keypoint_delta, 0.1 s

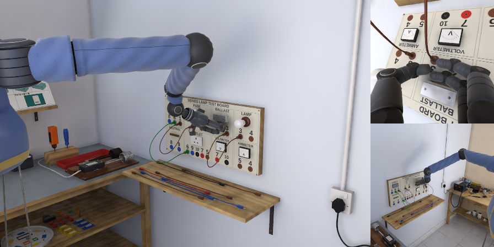R 167 473 1788, 82 48 31, -44 18 88, 3, tips 0 -15 156, 15 17 158, -15 5 156. Base. Camera 1577, 0 24 97, 100 1 0

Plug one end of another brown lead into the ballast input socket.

R472481490503500494498502504t500498502i500499501m500510503 B500500500
